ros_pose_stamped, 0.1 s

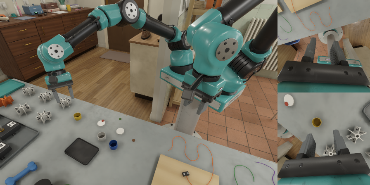R 816 -186 909, 5 37 -93, 99 -14 0, 46. L 533 252 1023, 0 0 -100, 0 -100 0, 37. Camera 894 404 1320, -52 -61 -60, -78 63 3
right_pose: {position: {x: 0.8160, y: -0.1856, z: 0.9088}, orientation: {x: -0.740, y: -0.645, z: -0.145, w: 0.124}}
right_gripper: {position: 0.0459}
left_pose: {position: {x: 0.5329, y: 0.2517, z: 1.0234}, orientation: {x: 1.000, y: 0.000, z: 0.000, w: 0.000}}
left_gripper: {position: 0.0369}

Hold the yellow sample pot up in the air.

right_pose: {position: {x: 0.8042, y: -0.1772, z: 0.8748}, orientation: {x: -0.740, y: -0.644, z: -0.145, w: 0.130}}
left_pose: {position: {x: 0.5328, y: 0.2516, z: 1.0233}, orientation: {x: 1.000, y: 0.000, z: 0.000, w: 0.000}}
left_gripper: {position: 0.0238}
